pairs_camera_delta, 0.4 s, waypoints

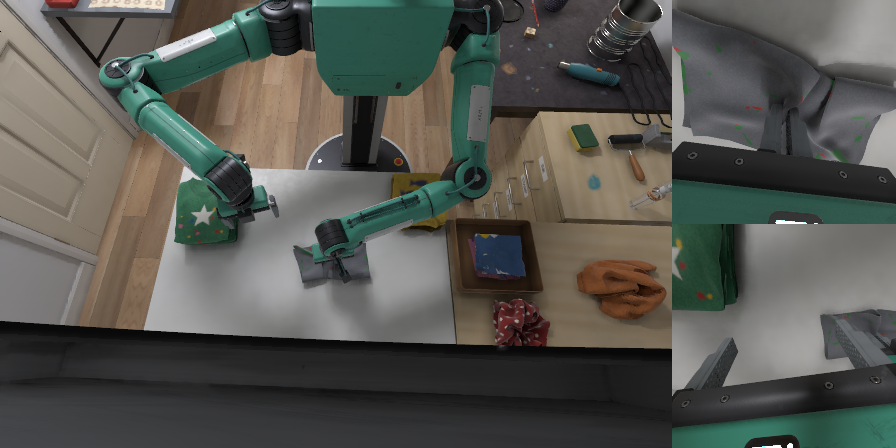R -218 -15 859, 0 37 93, 96 -25 10, 110. L -8 110 986, 1 37 93, -98 19 -7, 6. Base. Camera 970, -1 -37 -93

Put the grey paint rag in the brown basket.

R: position x=+0 y=+0 z=+0 rotation rx=-0.1 ry=+0.2 rz=-0.8 | L: position x=+1 y=-3 z=-7 rotation rx=+0.1 ry=+0.1 rz=+0.4 grip=-2 | base forward=+0 left=+0 turn_left=+0.0
